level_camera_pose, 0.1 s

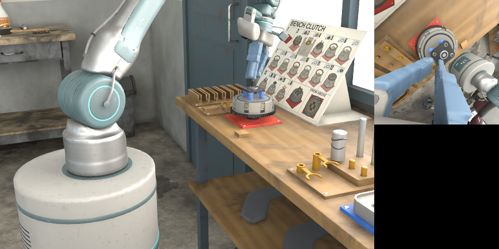R 188 312 1408, -22 93 -28, -53 -36 -77, 9. Base. Camera 437, -1 31 95, 100 3 0
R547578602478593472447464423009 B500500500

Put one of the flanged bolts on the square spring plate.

R550577595475593473440463429000
